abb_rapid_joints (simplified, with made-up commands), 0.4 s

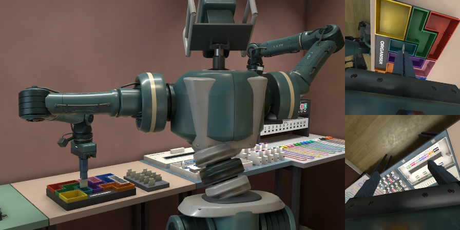R joints -19 132 30 112 -52 80 -143, 385 -288 317, 0 0 -100, 0 100 0, 110. L joints 74 99 -92 129 81 -76 -36, 281 406 86, 0 1 -100, 92 38 0, 1. Torso joints 310. Base. Camera -1175 444 516, 96 -24 -15, -24 -97 0
T_ROB_R: MoveAbsJ [-19.1,132.0,30.0,111.8,-51.5,80.1,-143.4], v10, fine, tool0;
T_ROB_R: g_MoveTo 110.0;
T_ROB_L: MoveAbsJ [74.5,98.6,-91.7,128.8,80.7,-75.6,-36.2], v10, fine, tool0;
T_ROB_L: g_MoveTo 1.3;
Set_torso [310.4];
Set_base [0.0,0.0,0.0];

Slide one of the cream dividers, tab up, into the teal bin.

T_ROB_L: MoveAbsJ [73.3,97.9,-92.7,128.1,79.4,-73.7,-35.9], v30, fine, tool0;
T_ROB_L: g_MoveTo 0.0;
